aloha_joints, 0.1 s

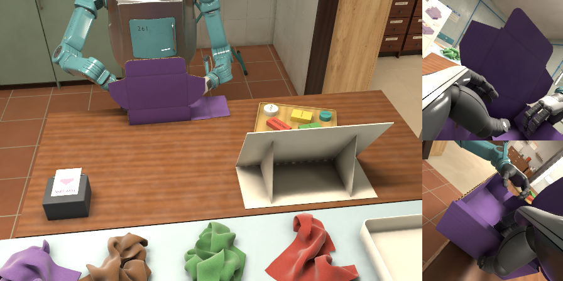R joints 62 25 -41 80 81 -85 -52, 542 -103 873, 0 6 -100, 2 100 6, 34, tips 16 25 124, 21 74 125, 4 74 125. L joints 15 14 -6 106 81 -42 14, 526 85 919, 11 -98 -19, -98 -7 -21, 41, tips 16 -18 124, 21 -75 125, 5 -75 125. Torso joints 248. Base. Camera 1976 26 1866, -77 10 -63, 13 99 0
[0.260, 0.243, -0.104, 1.850, 1.406, -0.731, 0.252, 0.43, 0.016, -0.018, 0.124, 0.021, -0.075, 0.125, 0.005, -0.075, 0.125, 1.086, 0.428, -0.720, 1.399, 1.418, -1.475, -0.899, 0.35, 0.016, 0.025, 0.124, 0.021, 0.074, 0.125, 0.004, 0.074, 0.125, 0.248, 0.000, 0.000, 0.000]

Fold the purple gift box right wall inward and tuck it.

[0.247, 0.229, -0.101, 1.820, 1.457, -0.726, 0.170, 0.49, 0.003, -0.011, 0.123, 0.021, -0.075, 0.125, 0.004, -0.075, 0.124, 1.099, 0.425, -0.728, 1.383, 1.409, -1.485, -0.902, 0.29, 0.016, 0.027, 0.124, 0.021, 0.071, 0.125, 0.004, 0.071, 0.125, 0.247, 0.000, 0.000, 0.000]
